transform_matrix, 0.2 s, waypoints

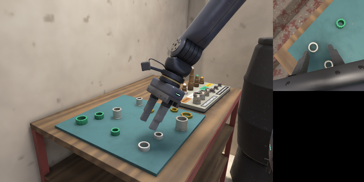R 472 194 902, 25 43 -87, 86 -50 0, 48. Base. Camera 204 628 1168, 55 -77 -32, -81 -59 0
matrix: 0.439 0.863 0.249 0.472 0.748 -0.505 0.431 0.194 0.498 -0.003 -0.867 0.902; gripper: 0.048
base: 0.000 0.000 0.000

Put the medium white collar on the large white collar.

matrix: 0.379 0.900 0.214 0.467 0.781 -0.435 0.448 0.223 0.497 -0.003 -0.868 0.882
